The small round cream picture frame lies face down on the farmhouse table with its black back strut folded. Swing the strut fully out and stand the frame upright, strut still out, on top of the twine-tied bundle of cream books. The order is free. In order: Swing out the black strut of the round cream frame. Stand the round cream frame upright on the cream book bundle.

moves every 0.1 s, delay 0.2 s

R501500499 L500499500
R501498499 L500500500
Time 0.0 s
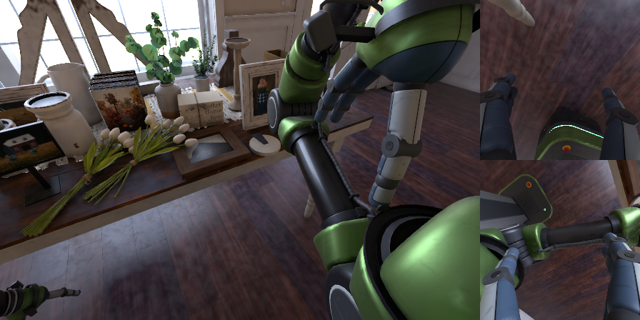C540 R534537300495600505497495600126t500425646i512574647m488574647e531555357 L351701299498600502564500577126t500575645i512426647m488426647e412653236

R501494499e499496500 Le500495500
R500489499e498491500 Le500489500
R500484499e498486500 Le501483500
R501481499e498482500 Le501480500
R501479499e499480500 Le500478500
R501478499e499480500 Le500478500
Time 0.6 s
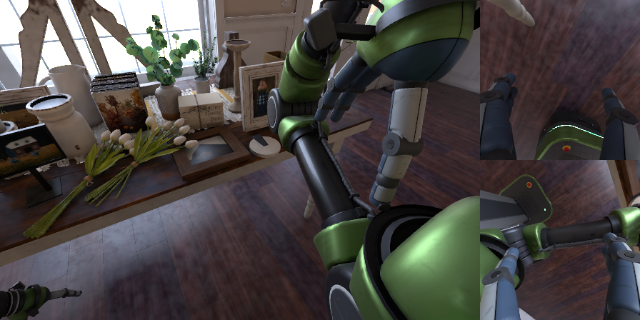C540 R534535302495600505497495600126t500425646i512574647m488574647e530553358 L350701301498600502564500577126t500575645i512426647m488426647e412650238

R501480499e499482500 Le500480500
R501484499e499486500 L500499499e500484500
R501490499 Le500489500
hold
hold
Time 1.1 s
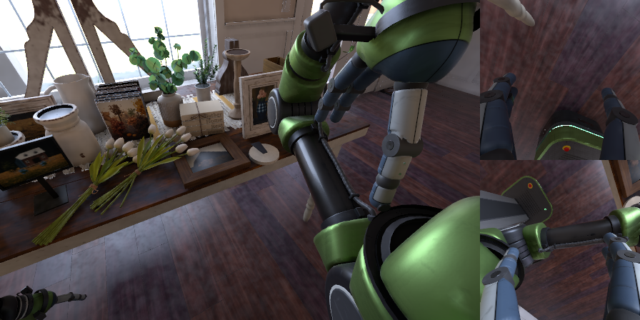C540 R531535300495600505496495600126t500425646i512574647m488574647e527553356 L348710296498600502563500578126t500575645i512426647m488426647e410651234

hold
hold
R493505505495503505500 L513500497501499497500t500491500i500509500m500509500
R486511512490506510500 L527501493502497493500t500488500i500512500m500512500
R478520522483510516500 L546501488504495489500t500489500i500511500m500511500
R473526530479514521500 L559498485505494485500t500489500i500511500m500511500
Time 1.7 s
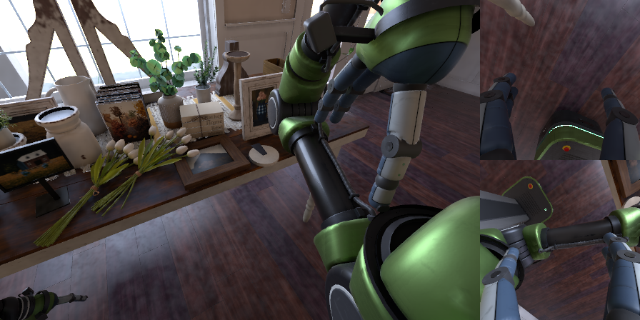C540 R529534302494600504498496600126t500425646i512574647m488574647e527553359 L347710300499600502563499577126t500573646i512428647m488428647e408650237

R473529536478519524500 L567493484507494483500t500489500i500511500m500511500
R476530539479523526500 L569486484508495482500t500489500i500511500m500511500
R481530542481526526500 L567476486510496483500t500489500i500511500m500511500
R486529543482528526500 L563466489512497484500t500489500i500511500m500511500
R490528544483529525500 L557456494514498485500t500489500i500511500m500511500
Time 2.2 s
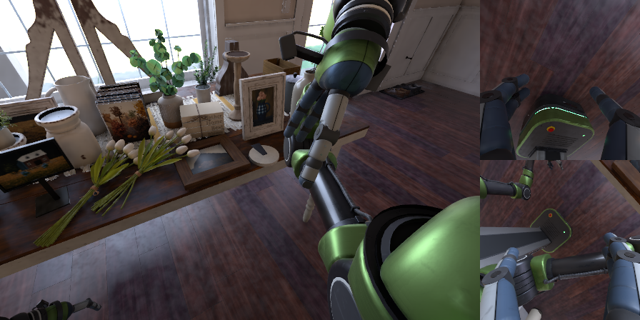C540 R518544314465592481516526595126t500425646i512574647m488574647e541582359 L371709295518598510555481581090t500554646i512447647m488447647e423656227

R494527544484530525500 L550448498515499487500t500489500i500511500m500511500
R497526545485531525500 L543441501515500489500t500489500i500512500m500512500
R498525545486531525500 L537437504515501491500t500488500i500512500m500512500
R499524545486530526500 L532433506515502493500t500495499i500504499m500504499
R498524545486529527500 L529431509515503495500t500484496i500512497m500512497
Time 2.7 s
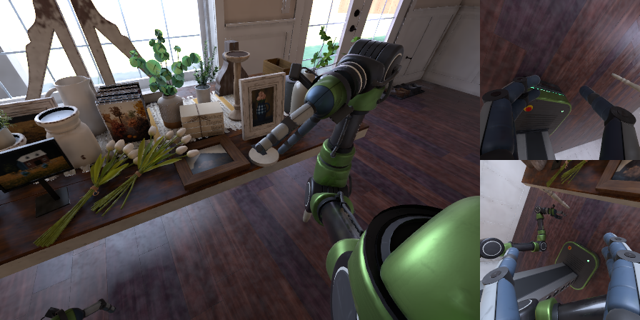C540 R512556333427566483536558573126t500425646i512574647m488574647e557614345 L394691293536589529547456577058t500538646i512463647m488463647e438659217

R496524545486528528500 L527430511514504497500t500496499i500503499m500503499
R493524544487527529500 L526430512512504498500t500486496i500511498m500511498
R488524543487525530500 L525430514511505499500t500504502i500498502m500498502
R484525541487525531500 L526430516509506500500t500505502
R481525538486524531500 L527431519508506501500
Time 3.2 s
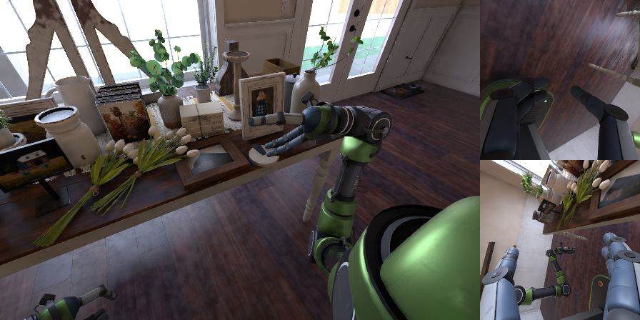C540 R510565353405531508532585543126t500425646i512574647m488574647e557640321 L407662297542579544546439565032t500524644i512475645m488475645e441659215

R480524536486524532500 L529433522506506502500i500498500m500498500
R481522533485525531500 L530435525505506503500
R483521532484526530500 L531436529505505503500
R490519531482527528500 L531438533505504503500
R499517530480528527500 L531440536505504504500
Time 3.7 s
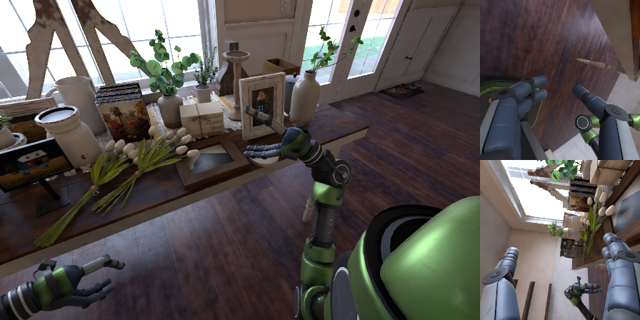C540 R503574370408492539500598518126t500425646i512574647m488574647e544656291 L419634306544576548553435554039t500528646i512472647m488472647e433658224

R509516531477528524500 L531442540504503504500
R518516531475528522500 L530444542505502504500
R524517532472526520500 L528445545505502504500
R528517531470524519500 L526446547506502505500
R531516529467520517500 L524447549507502505500
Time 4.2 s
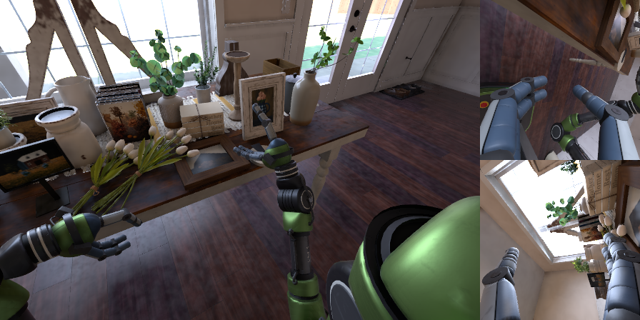C540 R504581385437479575466594497126t500425646i512574647m488574647e539659272 L431609322542576550560435548039t500529646i512472647m488472647e422651246

R532515527464516515500 L523449551507502506500
R530514523460510512500 L520451554507502506500
R527512519458505509500 L518453556508503506500
R524508513457498505500 L516457560508504506500
R522506509457492501500 L515461562509504505500
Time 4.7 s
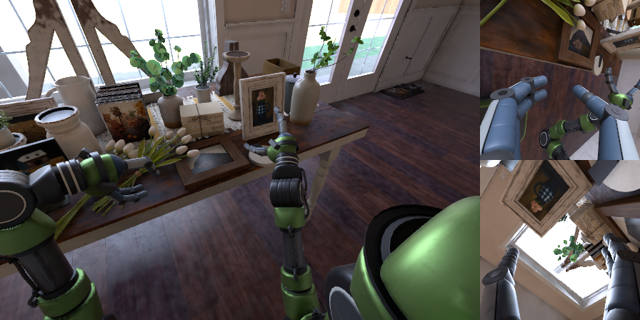C540 R517589397463509592440574469126t500425646i512574647m488574647e538658281 L441588343538575555566437540039t500529646i512472647m488472647e421636272

R520507508458487498500 L516469565508504503500
R519512509459484497500 L516477568508504500500
R515521511459483497500 L518488570508503496500
R511528513460484499500 L518498568507501493500
R506528511466487500500 L516505558506499492500
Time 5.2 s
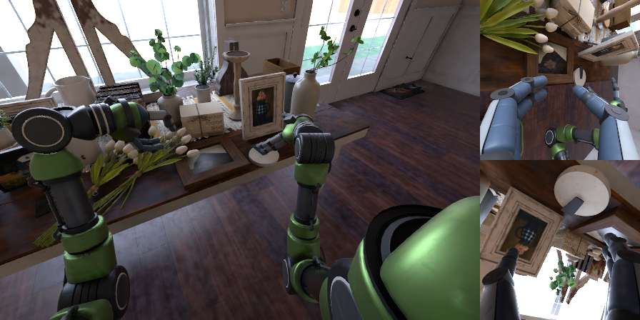C540 R526594402454557568444541427126t500425646i512574647m488574647e541646314 L448573369537571560572437529039t500529646i512472647m488472647e424619289

R502523507473490501500 L513508545504498493500
R501514503484494501500 L508507527
hold
L500501503501499499500
L499500499
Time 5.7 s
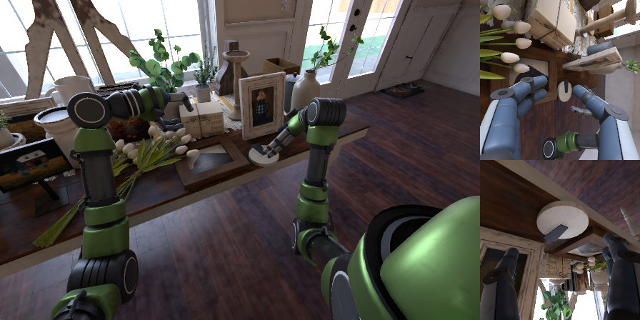C540 R528605406445579526460502408126t500425646i512574647m488574647e547634329 L455573392544563564566429525039t500529646i512472647m488472647e429613294

hold
hold
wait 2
R499498498 L499498497
hold
R499498498
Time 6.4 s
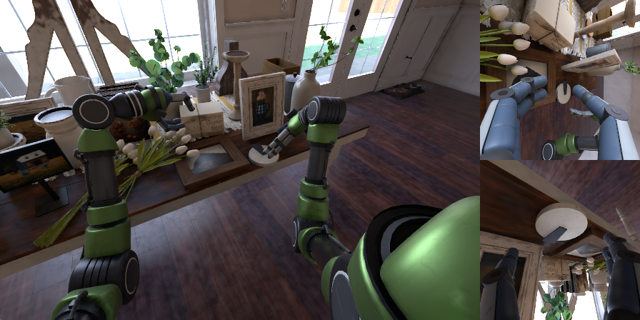C540 R528606406445580524461500408126t500425646i512574647m488574647e547634330 L455574394543562565566429525039t500529646i512472647m488472647e429613294

L499499498
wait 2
R497503500498500497500t500503501i500498501m500498501
R494508500497500493500t500511504i500492503m500492503
R491512501495500490500t500504502i500497501m500497501
R489515501495500488500t500512504i500491503m500491503
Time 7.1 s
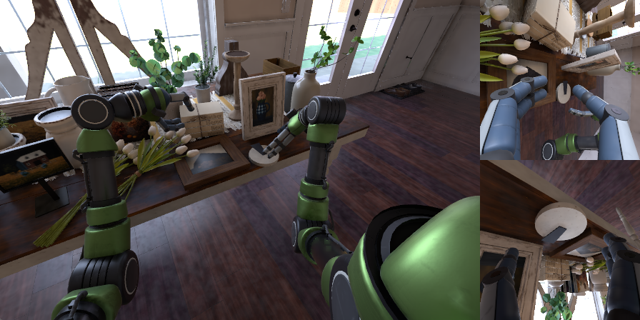C540 R528606406445580524460500408126t500426646i512574647m488574647e547633330 L455574393543562565566429525039t500529646i512472647m488472647e429613294

R489517501495500488500t500519503i500485503m500485503
R489518502495500488500t500521503i500484503m500484503
R489520502495500489500t500488495i500508496m500508496
R489521502496500491500
R490520502i500514496m500514496
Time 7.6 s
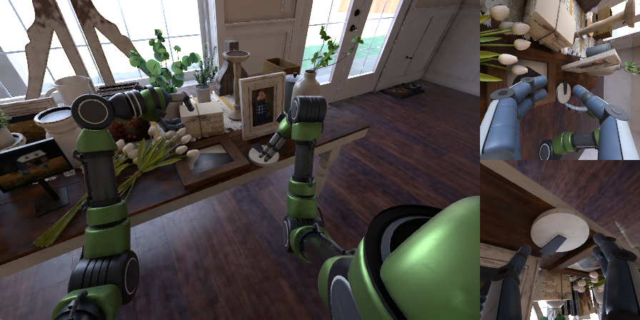C540 R525612406458589518461500408093t500447651i512557651m488557651e541633331 L455574393543562565566429525039t500529646i512472647m488472647e429614293

R492518502
R494513501
R496509501
R497505500
hold
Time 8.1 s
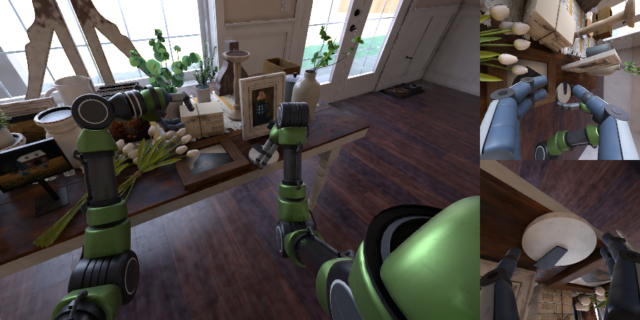C540 R521621408465593514461500408126t500428646i512571647m488571647e536635329 L455574393543562565566429525039t500529646i512472647m488472647e429613293

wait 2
Rt500504500i500496500m500496500
Rt500505500i500495500m500495500
Rt500505500
Rt500505500i500496500m500496500
Rt500505500i500496500m500496500
Rt500499500i500496500m500496500
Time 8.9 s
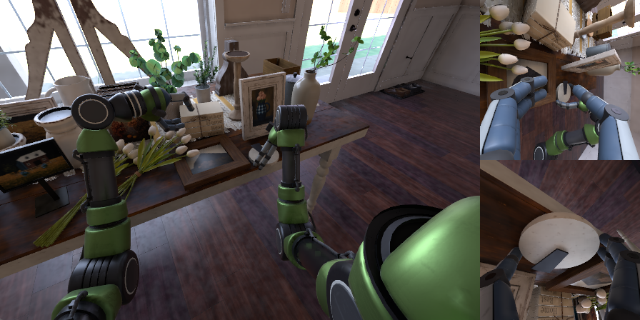C540 R520622408465593514461500408117t500433646i512566647m488566647e536636328 L455574393543562565566429525039t500529646i512472647m488472647e429613293

Rt500506501i500496501m500496501
Rt500521503i500486503m500486503
Rt500537501i500476503m500476503
Rt500539500i500471502m500471502
R500497499t500538499i500468501m500468501 L500499499
R500492499 L501501502
R499484498 L504503505
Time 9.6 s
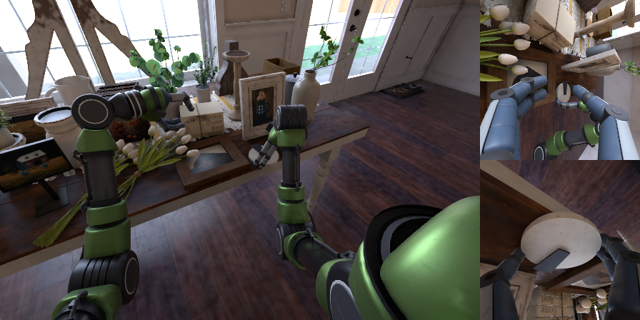C540 R520622408465593514461499408109t500438646i512564647m488564647e536636328 L455574393543562565566429525039t500529646i512472647m488472647e429613293

R495473497502499503500 L506505509
R489463496503497506500 L509507513
R483459495504496509500 L510508515
R477461493505494511500 L511510515
R471466491505494512500 L510510515
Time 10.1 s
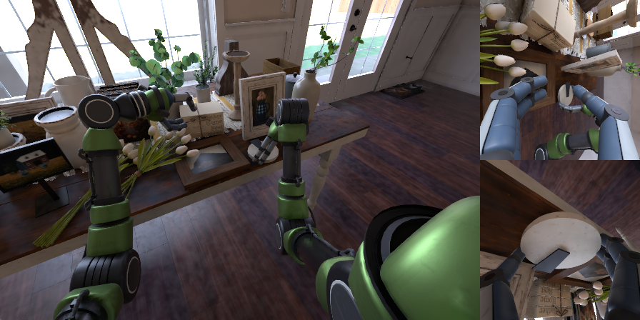C540 R519615408463591515462500408108t500438646i512564647m488564647e536633331 L456575396544562565566429525039t500529646i512472647m488472647e430613294

R466470490505494512500 L510510515
R462474489505494512500 L510509516501499500500
R459477488505494512500 L510509516
R456481488505495511500 L510509515
R456484488504495510500 L510508515
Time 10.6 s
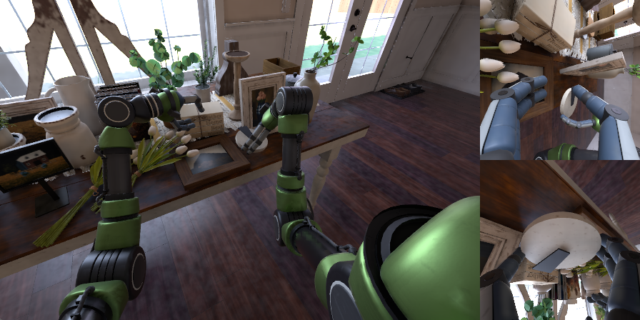C540 R507601405447583518469501405108t500438646i512564647m488564647e534629334 L461580403543562565565429525039t500529646i512472647m488472647e433611295

R460488489504496508500 L509507512
R468491491503497507500 L507506510
R480494494
hold
hold
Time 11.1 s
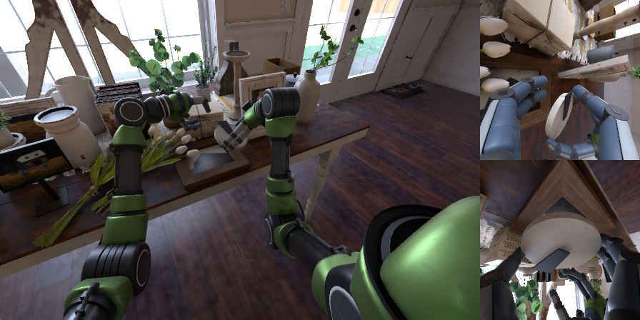C540 R489595401436574519475503403108t500438646i512564647m488564647e528630333 L465584410543562565565429525039t500529646i512472647m488472647e436609297

hold
hold
L511500502500501500500
L522501506500502500500
L528498507
L524494505
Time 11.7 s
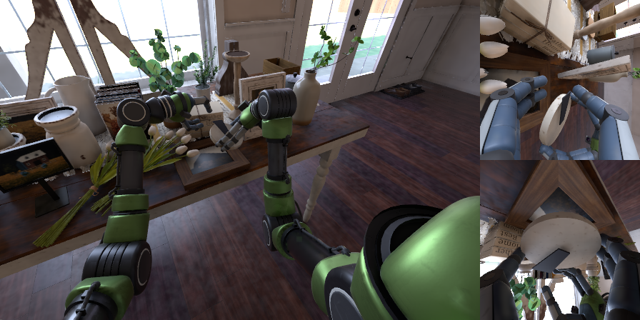C540 R487595400434573519476503403108t500438646i512564647m488564647e527630332 L465584410543562566565428525039t500529646i512472647m488472647e436609297

L517489501
L512485498
L511483496
L512482494
L513484492
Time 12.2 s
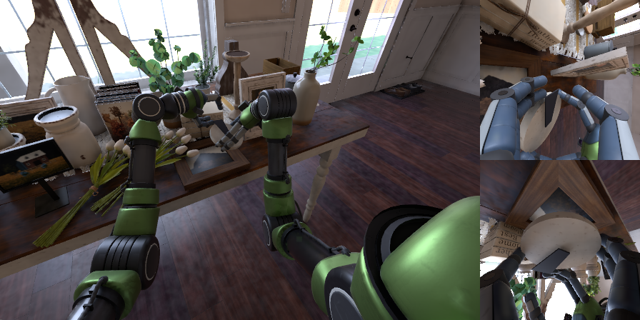C540 R487595400434573519476503403108t500438646i512564647m488564647e527630332 L475582413544562565566429524039t500529646i512472647m488472647e441605299

L514485490
L514487490
L513489490
L510491491
L506493492
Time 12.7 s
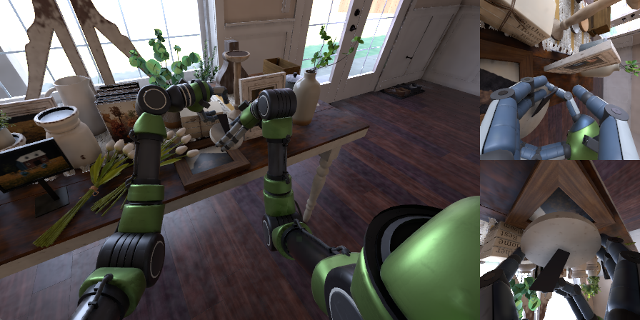C540 R487595400434573519476503403108t500438646i512564647m488564647e527630332 L481576410544562565566429524039t500529646i512472647m488472647e444604300

L503495494
hold
hold
hold
L492497493m500501500
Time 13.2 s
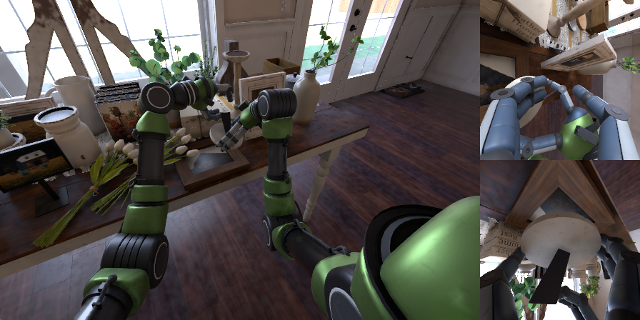C540 R487595400434573519476503403108t500438646i512564647m488564647e527630332 L483573408544562565566429524040t500529646i512472647m488472647e445604299

L482495486
R498498500498502503500 L470494476500498500500
R497497503495505507500 L462494468500495499500
R495495506491510512500 L458497461500493500500
R495493509488515517500 L456500456500491500500
R493490512485519521500 L456503453499491500500
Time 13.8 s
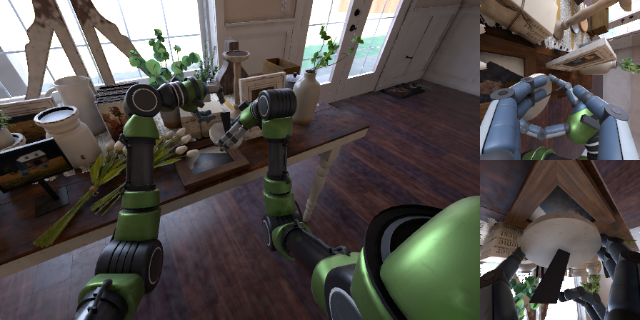C540 R486595400432571519474500404108t500438646i512564647m488564647e527630332 L476572402543562566565428525039t500529646i512472647m488472647e441608297

R491488513483522524500 L457505451499491500500
R489486513482524526500 L458507450499492500500
R488485512482525528500 L461509450500492500500
R487484512482525528500 L467508457500493500500
R487485512483525529500 L475507465500495500500
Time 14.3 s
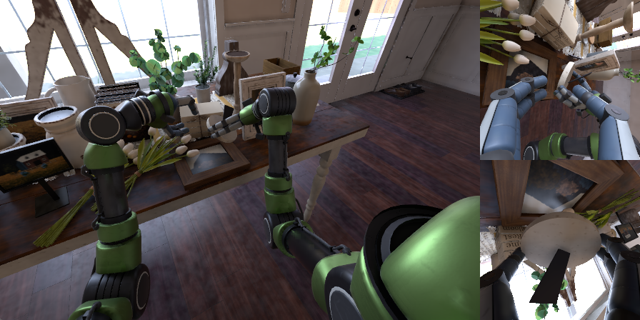C540 R483591406419553525454469417108t500438646i512564647m488564647e528629333 L458573383534562570561428533039t500529646i512472647m488472647e434622289

R487486514483525529500 L485504479
R487488516482525529500 L492502489
R487490518482524529500
R488491519482523529500
R489492519482523529500
